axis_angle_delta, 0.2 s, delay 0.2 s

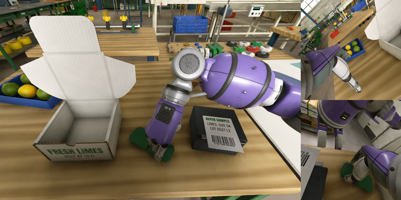R 378 -90 25, -1 1 -100, -71 70 2, 25, tips 16 16 124, 15 70 125, 6 44 65, -10 42 58. L 489 402 193, 0 0 -100, -97 26 0, 96, tips 15 12 123, 21 -106 124, 4 -106 125, -13 -107 122. Base. Head -12 41. Camera 209 -17 357, 74 -16 -66, -21 -98 0

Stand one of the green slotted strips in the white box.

right position: 0.0 0.0 4.2; rotation: 0.10 0.78 -0.61 0.1; gripper: 1.0; thumb: 0.0 0.5 -0.1; index: 0.1 -0.5 -0.1; middle: 0.0 0.0 0.0; ring: 0.0 0.0 0.0
left position: 0.0 0.0 0.0
head: 0.1 0.0
